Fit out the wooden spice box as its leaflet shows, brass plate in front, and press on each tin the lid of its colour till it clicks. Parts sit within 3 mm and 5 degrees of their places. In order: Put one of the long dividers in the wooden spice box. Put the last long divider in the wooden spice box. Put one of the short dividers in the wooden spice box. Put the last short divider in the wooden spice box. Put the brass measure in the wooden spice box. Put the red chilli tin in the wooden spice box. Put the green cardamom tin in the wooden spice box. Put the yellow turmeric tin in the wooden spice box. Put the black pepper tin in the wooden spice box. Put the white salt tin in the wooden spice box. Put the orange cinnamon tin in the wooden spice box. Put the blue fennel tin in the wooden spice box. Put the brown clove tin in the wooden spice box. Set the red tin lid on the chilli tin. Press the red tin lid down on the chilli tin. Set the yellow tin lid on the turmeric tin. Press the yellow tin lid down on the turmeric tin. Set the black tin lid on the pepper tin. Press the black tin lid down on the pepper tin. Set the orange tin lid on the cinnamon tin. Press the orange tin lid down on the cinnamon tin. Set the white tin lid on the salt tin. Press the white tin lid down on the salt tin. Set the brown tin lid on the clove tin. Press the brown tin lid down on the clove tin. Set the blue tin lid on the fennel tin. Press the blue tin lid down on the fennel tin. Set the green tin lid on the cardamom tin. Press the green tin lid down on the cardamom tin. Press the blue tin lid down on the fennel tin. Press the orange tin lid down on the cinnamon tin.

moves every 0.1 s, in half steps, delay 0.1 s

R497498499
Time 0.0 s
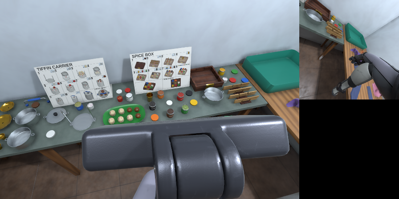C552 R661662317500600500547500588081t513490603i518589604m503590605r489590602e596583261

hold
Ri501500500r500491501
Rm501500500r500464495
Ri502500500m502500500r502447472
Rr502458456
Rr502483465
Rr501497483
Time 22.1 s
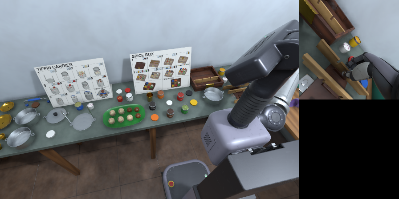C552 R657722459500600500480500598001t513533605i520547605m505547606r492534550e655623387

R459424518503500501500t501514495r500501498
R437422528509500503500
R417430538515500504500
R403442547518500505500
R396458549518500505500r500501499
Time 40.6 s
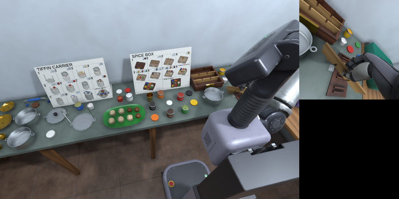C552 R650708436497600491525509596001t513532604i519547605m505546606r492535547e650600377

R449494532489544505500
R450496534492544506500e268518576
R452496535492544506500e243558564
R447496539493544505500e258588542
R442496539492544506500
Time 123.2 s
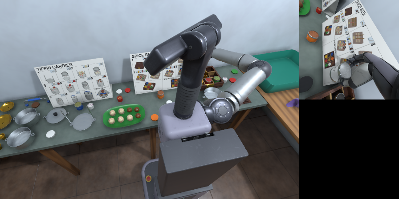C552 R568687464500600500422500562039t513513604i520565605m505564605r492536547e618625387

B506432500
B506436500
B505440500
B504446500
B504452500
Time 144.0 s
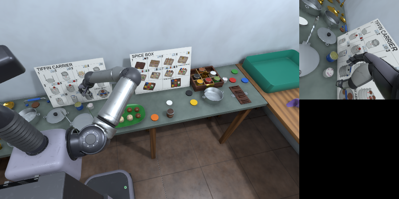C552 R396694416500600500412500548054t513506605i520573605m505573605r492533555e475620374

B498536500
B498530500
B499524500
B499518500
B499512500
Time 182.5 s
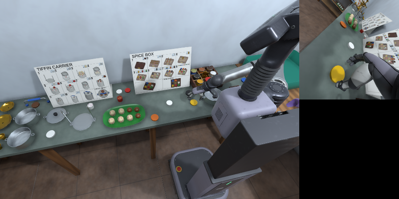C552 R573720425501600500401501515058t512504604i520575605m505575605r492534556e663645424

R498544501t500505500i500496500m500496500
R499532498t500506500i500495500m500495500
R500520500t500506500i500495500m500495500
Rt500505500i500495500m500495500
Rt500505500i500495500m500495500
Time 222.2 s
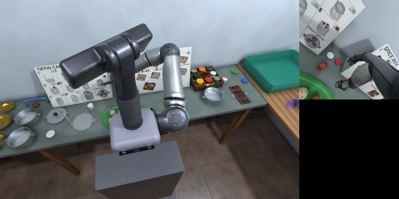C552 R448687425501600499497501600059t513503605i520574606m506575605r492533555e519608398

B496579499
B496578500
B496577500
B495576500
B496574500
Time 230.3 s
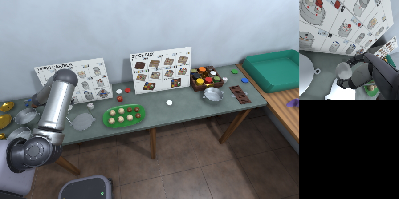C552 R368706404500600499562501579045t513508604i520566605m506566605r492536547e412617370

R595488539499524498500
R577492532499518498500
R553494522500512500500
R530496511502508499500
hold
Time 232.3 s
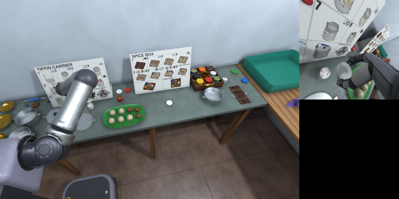C552 R398703415500600500575500566045t513508604i520566605m506566605r492536547e434616369

B503454500
B503449501
B503444501
B503441500
B504437500
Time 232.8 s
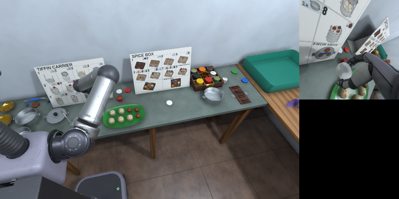C552 R421703422500600500575500566045t513508604i520566605m506566605r492536547e457616375

B504433500
B505430500
B505427500
B505425501
B504423501
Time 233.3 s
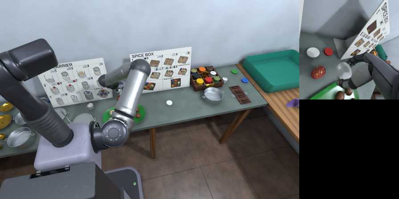C552 R451703429500600500575500566045t513508604i520566605m506566605r492536547e491616384

B504423500
B505422500
B505422500
B505422500
B505422500
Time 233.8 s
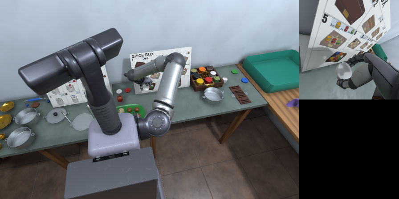C552 R493703440500600500575500566045t513508604i520566605m506566605r492536547e529616394

B505423501
B504425501
B504428500
B504431500
B504434500
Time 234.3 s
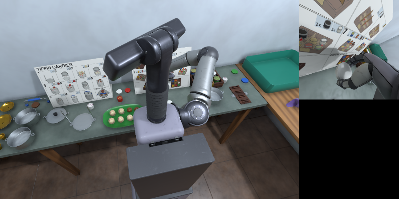C552 R527703450500600500575500566045t513508604i520566605m506566605r492536547e567616404

B504437500
B504441500
B504445501
B503450501
B503455500
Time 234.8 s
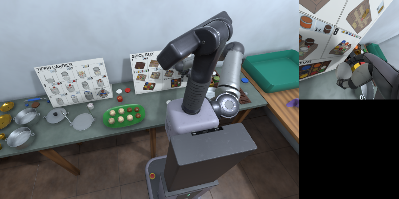C552 R561703459500600500575500566045t513508604i520566605m506566605r492536547e597616413

B502461500
B502466500
B501471500
B501477500
B501484500
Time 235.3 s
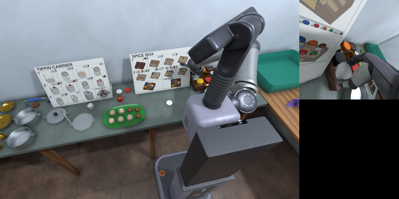C552 R580703464500600500575500566045t513508604i520566605m506566605r492536547e616616418

B501490500
hold
hold
hold
R522502511
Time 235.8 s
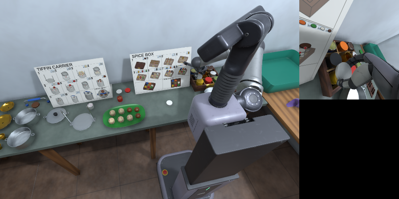C552 R584703465500600500575500566045t513508604i520566605m506566605r492536547e621616419

R550504527
R579508545
R594508552
R604510557e552520481
R606508559e549524483
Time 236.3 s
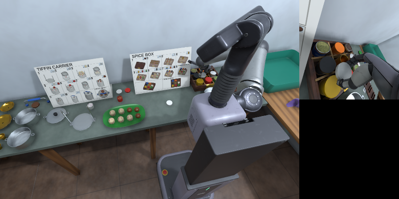C552 R594704471500600500575500566045t513508604i520566605m506566605r492536547e626617417

R599510553
R589506548
R572506538
R556504529
R534502518
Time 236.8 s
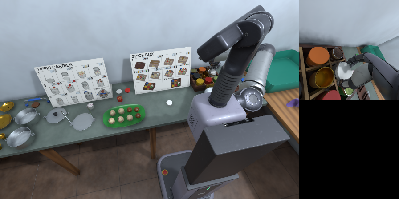C552 R613706481500600500575500566045t513508604i520566605m506566605r492536547e634621414

hold
R504498502
hold
hold
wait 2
R496508498
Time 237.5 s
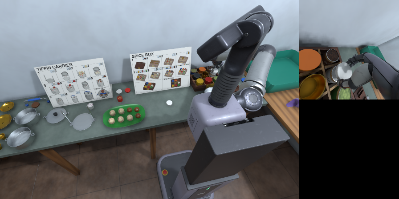C552 R619707485500600500575500566045t513508604i520566605m506566605r492536547e635622414

R493518497
R493526497
R494526499
R496524498
R499520498
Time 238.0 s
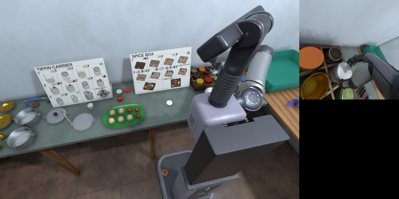C552 R618710485500600500575500566045t513508604i520566605m506566605r492536547e633624415

hold
R499506498
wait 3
R499498498t500508500i500496500m500497500
R499496498t500503500i500499500m500499500
Rt500499500i500501500m500501500
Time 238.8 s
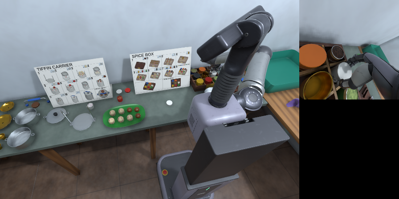C552 R618713485500600500575500566045t513508604i520567605m506566605r492536547e633625416

R499494498t500498500i500502500m500502500
R496484498t500497500i500503500m500503500
R493474497t500502500i500496500m500495500r500498508
R493476497t500502500m500495500
Rt500501500i500495500m500495500
Ri500495500m500495500
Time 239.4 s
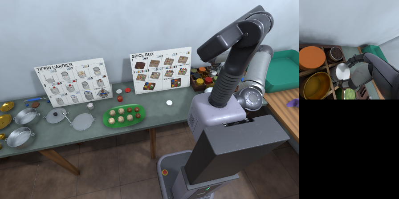C552 R618711485500600500575500566047t513507604i520567605m506566605r492534552e633623415

Rt500503500i500499500m500499500
Rt500509500i500497499m500497499r500500499
Rt500508500i500497500m500498500r500500501
Rr500500501
Rt500505500
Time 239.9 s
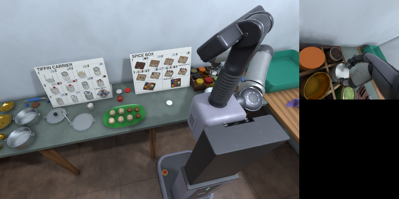C552 R618710484500600500575500566036t513512604i520561605m506561605r492534555e633623415

Rt500502500m500499500
Rt500506499i500497499m500497499r500500498
R499502498t500501500i500499500m500499500r500500499e504508499
R499508498t500501500i500501500m500501500
R499512498r500500501
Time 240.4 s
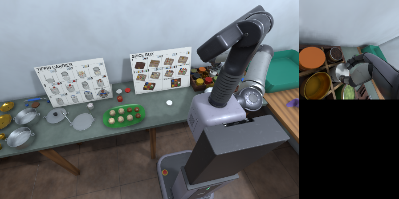C552 R618710484500600500575500566026t513519604i520558605m506558605r492534555e633623415

R499514498
R499516498
R499520498
Rm500501501
R499520498t500500501i500501501
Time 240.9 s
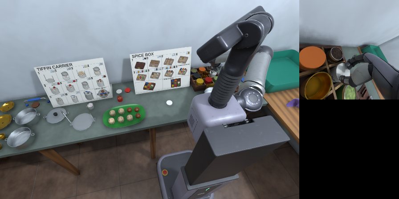C552 R618711485500600501575499566027t512519604i520559605m506559605r492534556e633625416

hold
Ri500502501
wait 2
R499508498500500500500i501502500m500501500
R499496498
R499484498t501498501
R498472497t501494500i500504500m500504500
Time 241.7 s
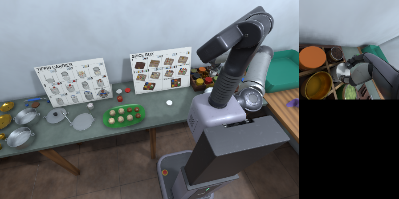C552 R617711484500600501575500566027t512520605i520560606m505560605r492534556e633624415

R491462477499494498500t501487500i500511500m500512500
R486462451499486498500t500482499i500517500m500518500
R480478421499478498500m500514500e550480456
R476496405500472500500e557490452
R474510402498472501500e554502456
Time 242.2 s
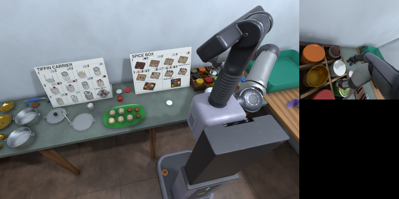C552 R616705479500600501571499571061t513503605i520577606m505577605r492534556e638620411

R474514409498474501500
R477512424498478501500
R483510439500482500500
R488506462
hold
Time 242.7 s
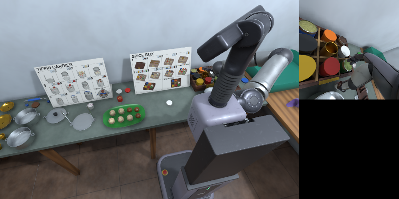C552 R611707461500600500557500582066t513500604i520579606m505579605r492534556e647620403

hold
hold
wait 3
R502500499
hold
hold
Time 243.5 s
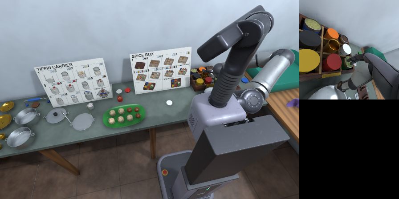C552 R611708459500600500555500583066t513500604i520579606m505579605r492534556e648621402

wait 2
R497498499
B500503500
B500508500
B500514500
B500518500
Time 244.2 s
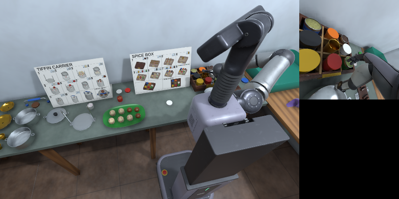C552 R610708459500600500555500583066t513500604i520579606m505579605r492534556e647621402

B500522500
B500527500
B500531500
B500535500
B500539500
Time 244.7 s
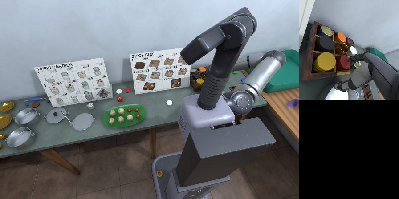C552 R600708456500600500555500583066t513500604i520579606m505579605r492534556e635621400

B500544500
B500548500
B500551500
B500554500
B500558500
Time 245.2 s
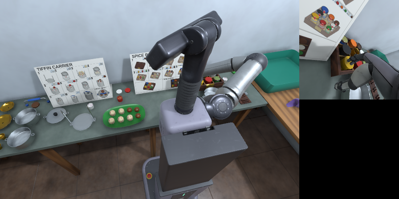C552 R576708452500600500555500583066t513500604i520579606m505579605r492534556e613621395

B500561500
B500564500
B500567501
B500569501
B500571500
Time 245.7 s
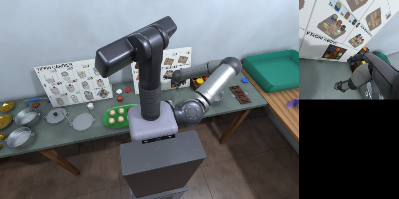C552 R545708445500600500555500583066t513500604i520579606m505579605r492534556e582621389

B500573500
B500576500
B500577500
B500578500
B500579500
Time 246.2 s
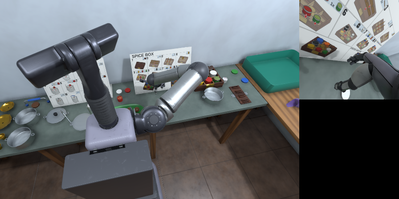C552 R512708439500600500555500583066t513500604i520579606m505579605r492534556e545621381

B500580500
B500580500
B500580500
B500581500
B500580500
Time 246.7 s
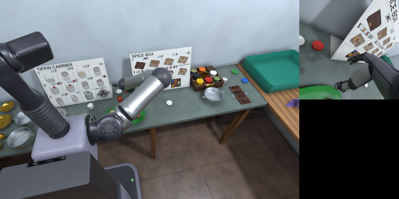C552 R467708430500600500555500583066t513500604i520579606m505579605r492534556e505621373

B500579501
B500578501
B500578500
B501576500
B501575500
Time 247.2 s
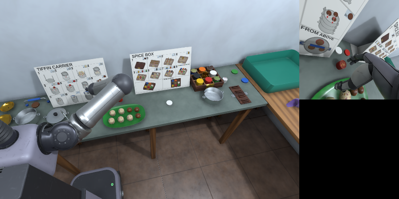C552 R431708422500600500555500583066t513500604i520579606m505579605r492534556e465621365

B500572500
B500570500
B500568500
B500566500
B500562500
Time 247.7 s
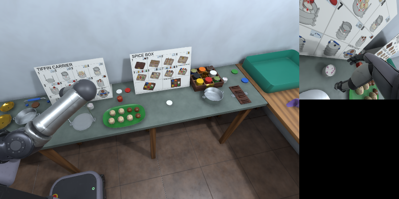C552 R391708414500600500555500583066t513500604i520579606m505579605r492534556e429621358

B500559500
B500556500
B500553500
B500549500
B500545500
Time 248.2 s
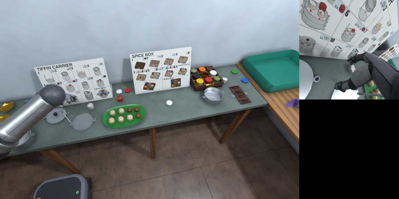C552 R364708409500600500555500583066t513500604i520579606m505579605r492534556e399621352

B500541500
B500537500
B500533500
B500529501
B500524500
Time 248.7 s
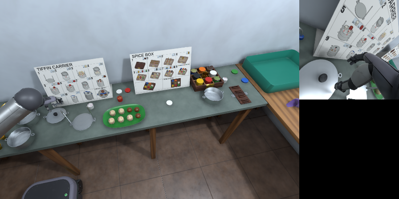C552 R342708404500600500555500583066t513500604i520579606m505579605r492534556e379621348

B500520500
B500515500
B500511500
B500506500
hold
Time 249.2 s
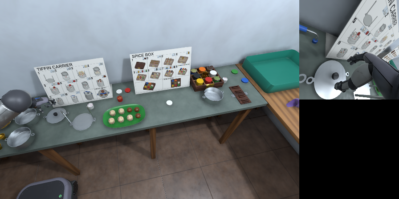C552 R333708402500600500555500583066t513500604i520579606m505579605r492534556e370621346

hold
hold
hold
hold
R476498511500488500500
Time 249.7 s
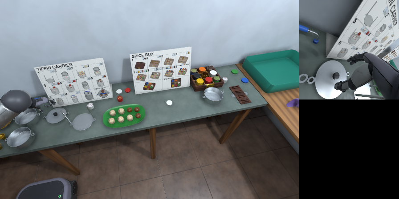C552 R332708402500600500555500583066t513500604i520579606m505579605r492534556e369621346

R455500523500476500500
R433500533500464500500
R421500537500458500500
R413498535500456500500
R412498534500456500500
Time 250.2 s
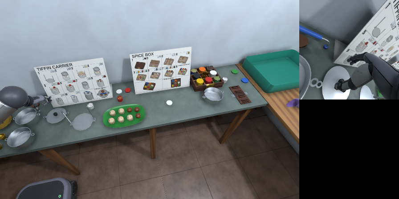C552 R325708406500600500543500590066t513500604i520579606m505579605r492534556e364619350

R410498532500456500500
R410498532500454500500
R414498537500454500500
R417498542501454502500
R422498546501456502500
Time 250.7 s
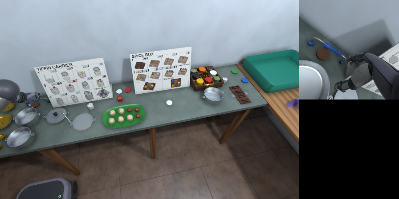C552 R305708414501600500510500600066t513500604i520579606m505579605r492534556e353618358

R428498547501458502500
R438498545500464500500
R449498539500470500500
R468498524
R483496511501490502500
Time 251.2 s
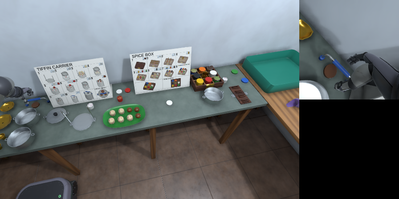C552 R291708423500600500481501598066t513500604i520579606m505579605r492534556e342618363

hold
hold
R499498498
hold
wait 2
Rt500499500i499502500r500500501
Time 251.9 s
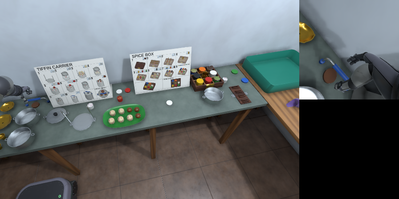C552 R289708425500600500477500597066t513500604i520579606m505579605r492534556e340618363

Rt500496500i499505500m499503500r500499511
Rt500492500i498508499m499507500r499506531
Rt500491499i498508499m498509500r497537544
Rm499508500r498552534
Rr499543513
Rr500523500
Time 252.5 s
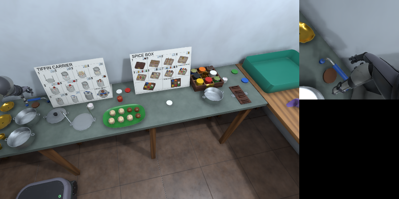C552 R289708425500600500477500597081t513490604i518589604m504588606r490564603e340618363

Rr500511498
R499500498499500498500t500508501i500496500m500496499r500499499
R498504504487502495500t500516501i500488500m500488499r500490499e480500506
R495506511476502493500t500515501i500490500m500488500r500489500
R490508517464502490500t500512500i500493499m500487501r500489500
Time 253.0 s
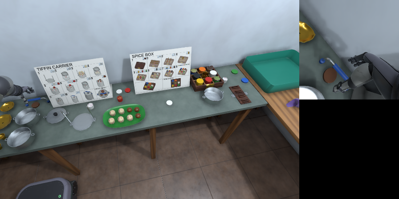C552 R289708425501600498477502597072t513498605i518581607m504584605r490582602e340618364

R486512515463500492500t500505500i500491500m500488501r500490500
R486532507472500495500t500505500i500496500m500495500r500496500
R491554501i500497500m500495500r500496500
R496568498494500499500t500501500i500501500m500499500
R499570498t500505500i500498500m500497500
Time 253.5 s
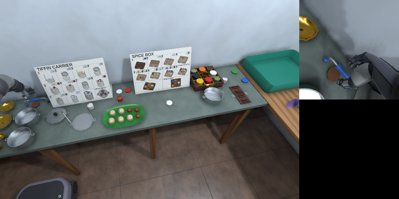C552 R288712427505597478479523595048t513509605i518570606m504570606r490570602e332624367

R499562498t500501500i500499500m500499500
R499552498t500505499i500497499m500498499
R499532498t500499500i500498500m499500500
Rt500498500i500499500
Rm500501500
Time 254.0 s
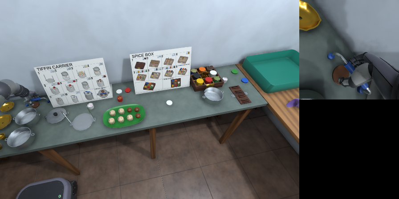C552 R288726427506597476479524595041t513514604i517568605m504567605r490568602e328632369

hold
hold
hold
hold
R498498497
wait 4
R500498493
R500498490
R503496486497500499500
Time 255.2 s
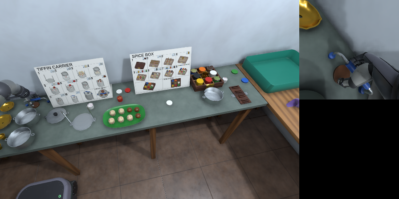C552 R288726427506597477479524595044t513511604i517568605m504568605r490568602e328632369

R501496484494500499500
R501496484489500498500
R501496484489500498500
R501496484489500498500
R501496484489500498500
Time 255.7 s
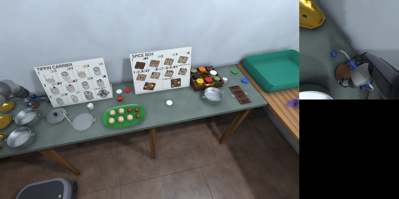C552 R288726424506596472479529594044t513511604i517568605m504568605r490568602e329632369

R501496484491500497500
R500496486491500497500
hold
hold
R499498496
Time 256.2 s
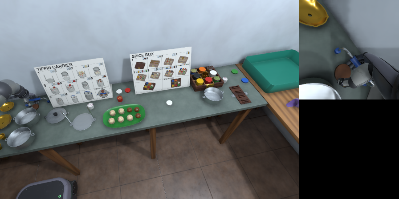C552 R289726421508594466480535592044t513511604i517568605m504568605r490568602e330632369

hold
hold
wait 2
R498496504501500502500t500498500i500502500m500502500r500502500
R498496508504500502500t500496500i500504500m500504500r500504500
R496492515508500502500t500496500
